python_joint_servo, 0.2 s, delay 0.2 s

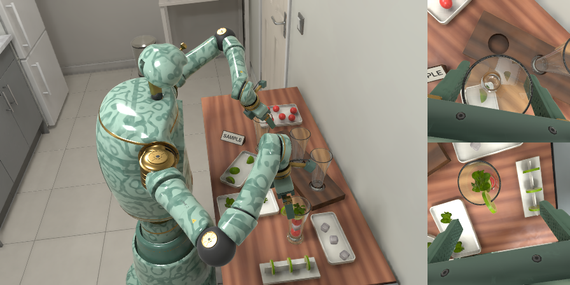R joints 91 67 -61 121 138 -130 -81, 441 -317 238, 18 1 -98, 0 -100 -1, 110. L joints 122 28 -107 123 114 -110 -21, 468 132 199, 44 24 -86, 49 -87 0, 79. Torso joints 286. Base. Camera 228 -1043 1083, 2 77 -64, 99 -9 -8
right.servo_j([1.597, 1.177, -1.057, 2.115, 2.403, -2.275, -1.406])
right.gripper.move(0.110)
left.servo_j([2.138, 0.481, -1.867, 2.144, 1.986, -1.917, -0.373])
left.gripper.move(0.079)
torso.move(0.286)
base.move(0.000, 0.000, 0.000)

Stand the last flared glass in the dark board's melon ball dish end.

right.servo_j([1.596, 1.178, -1.056, 2.116, 2.403, -2.275, -1.406])
left.servo_j([2.011, 0.588, -1.813, 1.911, 1.834, -1.866, -0.704])
left.gripper.move(0.069)
